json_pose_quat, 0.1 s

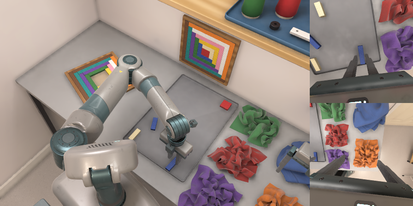R 520 -335 281, 0 0 -100, 0 -100 0, 128. L 393 71 51, 0 0 -100, 4 -100 0, 31. Camera -31 -240 1172, 42 41 -81, 70 -72 -1
{"right": {"position": [0.520, -0.335, 0.281], "rotation": [0.000, -1.000, 0.000, 0.001], "gripper": 0.128}, "left": {"position": [0.393, 0.071, 0.051], "rotation": [0.001, -1.000, -0.018, 0.000], "gripper": 0.031}}

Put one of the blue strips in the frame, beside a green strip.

{"left": {"position": [0.393, 0.070, 0.047]}}
